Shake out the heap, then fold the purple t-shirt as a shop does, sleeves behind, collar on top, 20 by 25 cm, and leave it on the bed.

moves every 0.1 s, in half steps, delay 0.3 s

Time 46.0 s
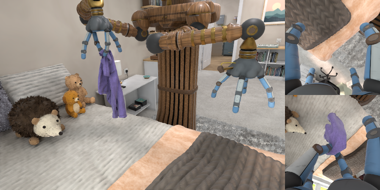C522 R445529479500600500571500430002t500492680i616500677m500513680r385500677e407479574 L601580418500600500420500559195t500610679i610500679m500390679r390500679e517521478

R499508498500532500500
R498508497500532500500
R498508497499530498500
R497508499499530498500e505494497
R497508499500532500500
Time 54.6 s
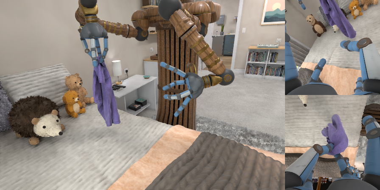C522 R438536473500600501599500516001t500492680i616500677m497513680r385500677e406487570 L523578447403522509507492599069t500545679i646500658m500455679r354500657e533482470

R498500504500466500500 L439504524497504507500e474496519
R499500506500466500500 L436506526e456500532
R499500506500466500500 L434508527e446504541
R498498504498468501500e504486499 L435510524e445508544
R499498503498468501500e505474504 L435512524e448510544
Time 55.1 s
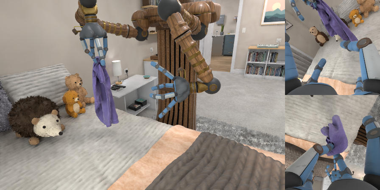C522 R438536473500600501588500547001t500492680i616500677m496513680r385500677e406489570 L507579453402510516515498599069t500545679i646500657m500455679r354500657e533483470

R501496504500466500500 L436512523e451512542
R499500503500466500500 L438512522e452510547
R501500502500470500500e504502495 L443512519e460510541
R501500502500476500500 L450510519e467508537
R501498502500482500500 L462508515e467510537
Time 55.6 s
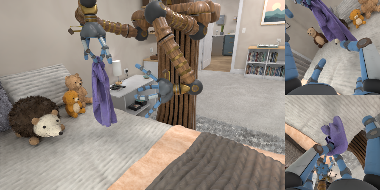C522 R437535473499600500565500576000t500493679i616500677m495512680r385500677e406486571 L486582459402510516516498599069t500545679i646500657m500455679r354500657e515487484

R502500503500486500500 L474506512
R501500502500492500500 L487502506498500501500
hold
hold
hold
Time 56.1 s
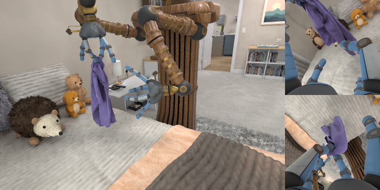C522 R436535474500600500552500585000t500493679i616500677m494512680r385500677e406487571 L476583462402510516516498599069t500545679i646500657m500455679r354500657e508489492

R504500502
hold
hold
hold
hold
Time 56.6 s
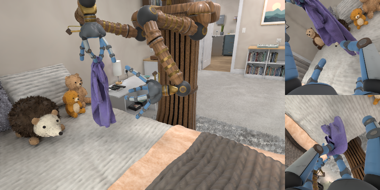C522 R437535473500600500552500585000t500493679i616500677m494512680r385500677e406487571 L476583462402510516516498599069t500545679i646500657m500455679r354500657e508489492

L503502501
R504500499 L504502502
L504502502
hold
hold
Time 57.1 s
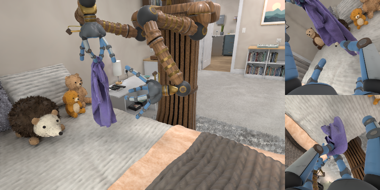C522 R437535473500600500552500585000t500493679i616500677m494512680r385500677e406487571 L476584462402510516516498599069t500545679i646500657m500455679r354500657e508489492

hold
hold
hold
hold
hold
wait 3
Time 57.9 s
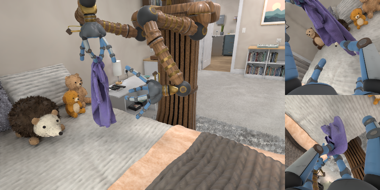C522 R437535473500600500552500585000t500493679i616500677m494512680r385500677e406487571 L477584462402510516516498599069t500545679i646500657m500455679r354500657e508489492

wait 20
L497498495500504500500t500499500m500501500
L488496486501508502500t500493500m500506500
L481494479501512502500t500488500m500511500
L476492475501516502500t500497499i500500501m500505499r501500501
L471490474499520503500t500487495i495500504m500519493r505500504
L465490473499522503500t500497500i500500501m500503500r501500500e509512484
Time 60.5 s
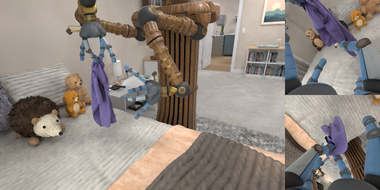C522 R437535473500600500552500585000t500493679i616500677m494512680r385500677e406487571 L475583460402509520520498598063t500541679i646500657m500458679r354500657e508490491

L463490474501522502500t500495499i499500501m500507498r501500501e513514479
L464490478499522503500t500488495i501500499m500517492r504500503
L466490484499522503500t500501500i503500497m500499501r498500499
L465490487501520504500t500492497i499500500m500510496r503500502
L465492490501520504500t500509505i503500497m500488507r496500497
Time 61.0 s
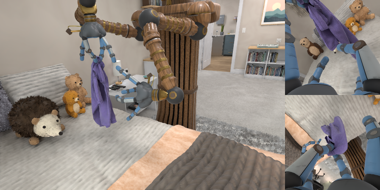C522 R437535473500600500552500585000t500493679i616500677m494512680r385500677e406487571 L465580453409507540540498592041t500531677i643500660m500470676r355500658e510493488

L467494493501522502500e513528479
L467492498501522502500e516524477
L468494499501520504500e518530476
L469496504499518503500e514528481
L482496505498510501500m500499500
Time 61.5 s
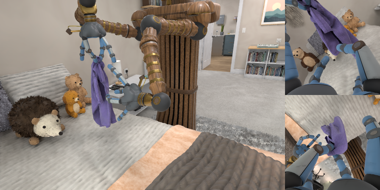C522 R437535473500600500552500585000t500493679i616500677m494512680r385500677e406487571 L455577451420504560560498580042t500532678i645500658m500470678r356500660e512501484

hold
hold
L501500502
hold
hold
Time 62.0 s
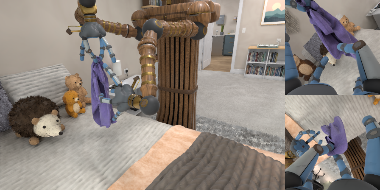C522 R437535473500600500552500585000t500493679i616500677m494512680r385500677e406486571 L450576451427503568568500573046t500533679i645500658m500468679r355500658e514505481

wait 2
L494498509500502500500
L482498517
L469498523500504500500
L463498527
L461498531501504502500
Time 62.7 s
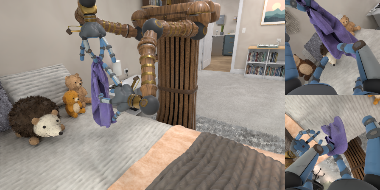C522 R437535473500600500552500585000t500493679i616500677m494512680r385500677e406487571 L449576452427503568568499573046t500533679i645500658m500468679r355500658e513505482

L464496529501504502500
L471496524500504500500
L479498519500502500500
L491500511
hold
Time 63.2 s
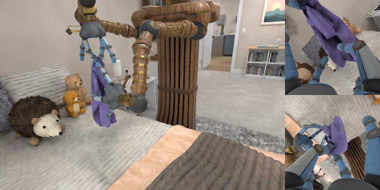C522 R437535473500600500552500585000t500493679i616500677m494512680r385500677e406487571 L439575459430502571571499570046t500533679i645500658m500468679r355500658e509506486

hold
Lt500497500m500503500
Lt500494500m500505500
hold
Lt500494500m500505500
Lt500494500m500505500
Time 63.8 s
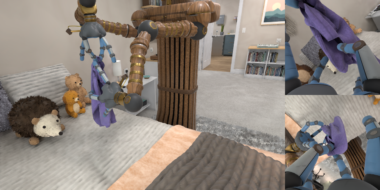C522 R437535473500600500552500585000t500493679i616500677m494512680r385500677e406486571 L435575461430502572572499570045t500533679i645500658m500468679r355500658e508506488

Lt500494500m500505500
Lt500494500m500505500
Lt500494500m500506500
Lt500494500m500506500
Lt500494500m500506500
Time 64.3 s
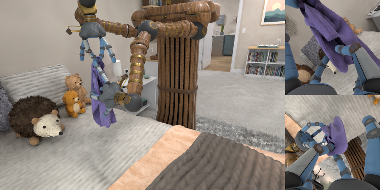C522 R437535473500600500552500585000t500493679i616500677m494512680r385500677e406487571 L435575461430503572572499570027t500522679i645500658m500476679r355500658e508506488

Lt500494499m500506499
Lt500494499m500506499
Lt500494500m500506500
Lm500505500
Lt500495500m500505500
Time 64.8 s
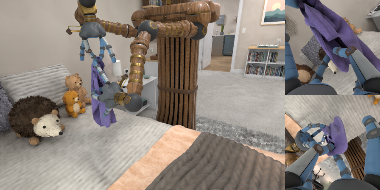C522 R437535473500600500552500585000t500493679i616500677m494512680r385500677e406487571 L435575461430503572572499570011t500514679i645500658m500483679r355500658e508506488

Lt500494500m500506499
Lt500493500m500507500
Lm500509501
Lt500489495i499500501m500514493
Lt500475487i495500505m500531478r503500502
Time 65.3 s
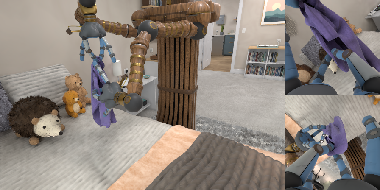C522 R437535473500600500552500585000t500493679i616500677m494512680r385500677e406486571 L435575461430503572572499570000t500508680i645500658m500488680r355500658e508506488

Lt500463477i492500506m500545461r507500506
Lt500461474i492500506m500550456r510500508
Li492500506r508500506
Li492500506r506500504
Li492500505r503500502
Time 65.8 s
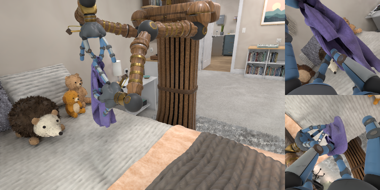C522 R437535473500600500552500585000t500493679i616500677m494512680r385500677e406486571 L435575461430503572572499570000t500505681i642500661m500486683r360500663e508506488

Li492500505
Li492500505r498500499
Li492500505
Li491500505
Li493500504
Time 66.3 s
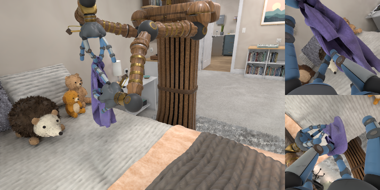C522 R437535473500600500552500585000t500493679i616500677m494512680r385500677e406487571 L435575461430502572572499570000t500503680i629500670m499486683r373500672e508506488

Li495500502
Li496500502
hold
Li498500501
hold
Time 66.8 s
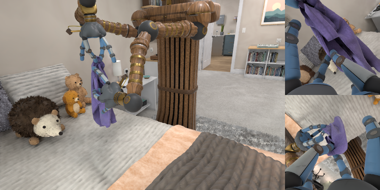C522 R437535473500600500552500585000t500493679i616500677m494512680r385500677e406487571 L436575461431503572572499569000t500502680i619500676m499485683r371500671e508507488

hold
hold
hold
hold
hold
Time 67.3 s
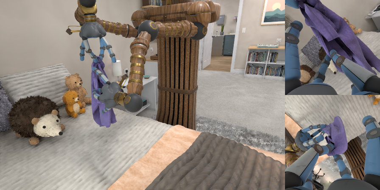C522 R437535473500600500552500585000t500493679i616500677m494512680r385500677e406487571 L435575461430502572572499570000t500502680i616500677m499485683r371500671e508507488

hold
hold
Lt500467477
hold
hold
hold
